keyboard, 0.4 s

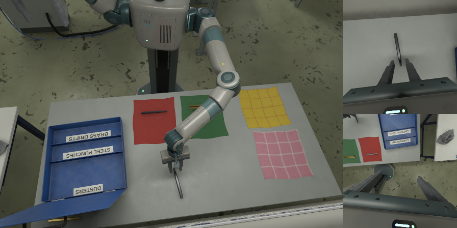R -442 555 665, 0 100 0, -99 0 11, 128. L 61 1078 233, 6 96 -26, -97 0 -22, 38. Base. Camera 2045, 3 89 45, 100 -4 0

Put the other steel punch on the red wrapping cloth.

L> d10 f11 s33
